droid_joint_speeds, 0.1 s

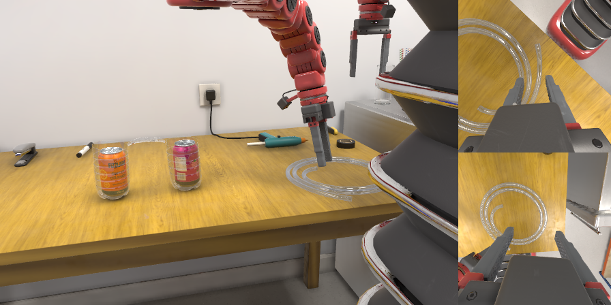R joints 52 34 -27 2 11 -36 15, 673 -269 276, 0 0 -100, -17 -99 0, 70. L joints 30 31 -37 -5 19 -24 -96, 528 -84 91, -19 -15 -97, -72 69 3, 36. Torso joints 699. Camera -276 307 391, 94 -18 -30, -20 -98 -3

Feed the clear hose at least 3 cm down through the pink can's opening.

[0.01, 0.00, -0.01, 0.00, -0.01, 0.01, 0.00, 0.13, -0.25, 0.14, -0.03, -0.22, 0.71, 0.23, -0.64, 0.55, 0.008]
